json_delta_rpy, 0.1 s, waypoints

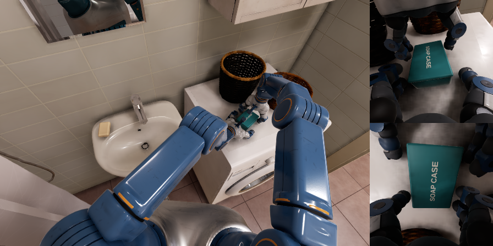R 637 -284 43, 3 4 -100, 67 74 5, 75, tips 0 -47 116, 15 50 118, -15 50 118. L 582 -233 27, 68 -62 -39, -71 -69 -13, 94, tips 0 59 116, 15 -58 117, -15 -58 117. Camera 52 6 777, 56 5 -82, 8 -100 0

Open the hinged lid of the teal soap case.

{"right": {"position": {"x": -0.4, "y": 0.1, "z": 0.3}, "rotation": {"roll": 0.0, "pitch": -0.1, "yaw": 0.6}, "grip": 0.57, "thumb": {"thumb_x": 0.0, "thumb_y": 6.3, "thumb_z": 0.0}, "index": {"index_x": 0.0, "index_y": -5.0, "index_z": 0.0}, "middle": {"middle_x": 0.0, "middle_y": -5.0, "middle_z": 0.0}}, "left": {"position": {"x": -0.3, "y": 0.7, "z": 0.4}, "rotation": {"roll": 0.2, "pitch": -0.1, "yaw": 0.8}, "grip": 0.60, "thumb": {"thumb_x": 0.0, "thumb_y": -16.8, "thumb_z": 0.0}, "index": {"index_x": 0.0, "index_y": 0.3, "index_z": -0.2}, "middle": {"middle_x": 0.0, "middle_y": 19.3, "middle_z": 0.2}}}
